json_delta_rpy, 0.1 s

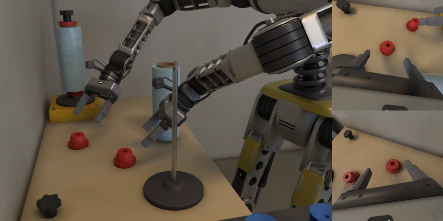R 549 -338 97, 67 29 -68, 38 -92 -1, 94. L 443 -135 91, 60 -32 -73, -47 -88 0, 94. Base. Camera 787 581 470, -46 -81 -36, -87 49 0

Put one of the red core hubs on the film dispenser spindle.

{"right": {"position": {"x": -1.1, "y": -3.8, "z": -5.2}}, "left": {"position": {"x": 4.9, "y": -3.0, "z": -3.9}, "rotation": {"roll": -0.2, "pitch": -0.7, "yaw": -0.1}}}
